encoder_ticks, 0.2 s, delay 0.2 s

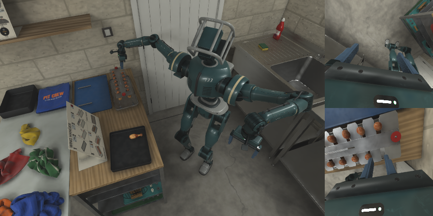R joints 58 110 -83 53 -60 68 -32, 154 -809 1016, 19 -10 -98, -48 -88 -1, 31. L joints -1 111 16 110 115 -95 24, 352 410 1171, 0 0 -100, 0 -100 0, 110. Torso joints 450. Base. Camera 932 482 1998, -47 -49 -73, -67 74 -6
2706,3302,1103,2656,1365,2818,1686,31,2031,3315,2229,3295,3356,962,2323,110,450,0,0,2048

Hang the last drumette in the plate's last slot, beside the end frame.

2660,3424,1183,2919,1323,2766,1861,31,2031,3315,2229,3295,3356,962,2322,110,450,0,0,2048
